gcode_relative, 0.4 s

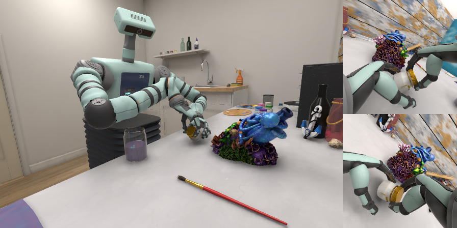R 504 -52 51, 1 -1 -100, 100 -5 1, 33, tips 15 19 104, 16 66 105, 5 64 106. L 503 -22 37, 0 -93 -36, -100 0 0, 71, tips 13 2 104, 17 -83 105, 3 -81 105. Camera 847 -603 254, -61 77 -20, 79 61 -4

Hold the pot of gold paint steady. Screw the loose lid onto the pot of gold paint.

T1 G91 G1 X0.0 Y0.0 Z0.0 A0.0 B0.0 C0.0 S18.1
T1 M100 (thumb) -0.7 -0.7 -0.1
T1 M100 (index) 0.4 0.2 -0.5
T1 M100 (middle) -0.9 -0.5 -0.4
T2 G91 G1 X0.2 Y16.0 Z8.4 A0.0 B0.0 C0.3 S70.4
